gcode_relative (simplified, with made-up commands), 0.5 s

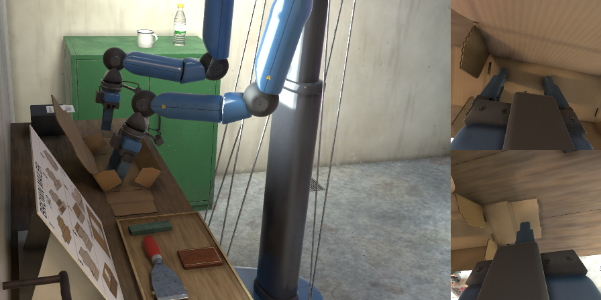R 411 -303 58, 14 1 -99, -16 -99 -3, 0. L 477 -9 19, 38 -6 -92, -15 -99 0, 80. Base. Camera 943 1462 708, -45 -81 -37, -88 47 6

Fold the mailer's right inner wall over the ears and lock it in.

T1 G91 G1 X-10.9 Y-44.2 Z-28.1 A-0.9 B3.2 C-0.1 S0.0
T2 G91 G1 X0.0 Y0.0 Z0.0 A0.0 B0.0 C0.0 S79.9
